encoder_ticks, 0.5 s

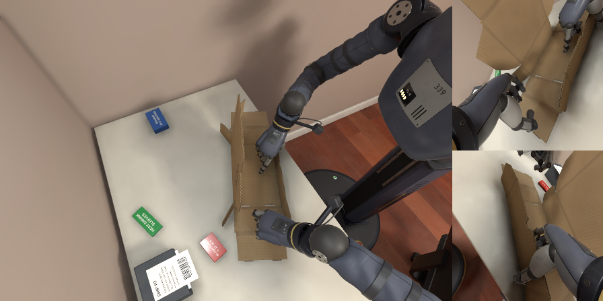R joints 26 22 -46 115 31 -83 10, 432 -31 17, -6 -7 -100, 69 72 -9, 68, tips 15 -8 123, 16 107 123, 6 44 74, -10 40 66, -21 39 60. L joints 66 67 -83 115 68 -43 13, 487 222 73, 0 -2 -100, -77 64 -1, 28, tips 16 -17 107, 16 -77 108, 6 -43 74, -10 -40 66, -21 -39 60. Torso joints 732. Base. Camera 622 381 776, -4 -52 -85, -100 9 0
2342,2301,1523,3362,2403,1100,2162,68,15,-8,123,16,107,123,6,44,74,-10,40,66,-21,39,60,2793,2812,1104,3359,2817,1560,2195,28,16,-17,107,16,-77,108,6,-43,74,-10,-40,66,-21,-39,60,732,0,0,2048

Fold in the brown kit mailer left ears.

2353,2288,1510,3327,2409,1081,2157,69,15,-7,124,20,110,122,6,44,74,-10,40,66,-20,39,59,2722,2851,1131,3426,2631,1537,2537,29,16,-17,107,15,-77,108,6,-43,74,-10,-40,66,-21,-39,60,731,0,0,2048
